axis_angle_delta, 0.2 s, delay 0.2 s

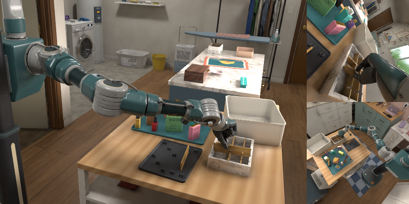R 205 -815 74, 10 -37 -92, 99 -5 13, 0, tips 16 40 124, 17 54 125, 6 45 63, -10 43 55, -22 42 51. Base. Camera -799 -883 618, 87 32 -37, 36 -93 4

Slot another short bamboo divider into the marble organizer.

position: 0.0 -0.1 -0.7; rotation: 1.00 0.04 0.01 1.6; thumb: 0.2 1.0 -0.3; index: 0.1 -1.0 -0.4; middle: 0.0 -0.1 0.1; ring: 0.0 -0.1 0.1; little: 0.0 0.0 0.0
base: 0.0 0.0 0.0
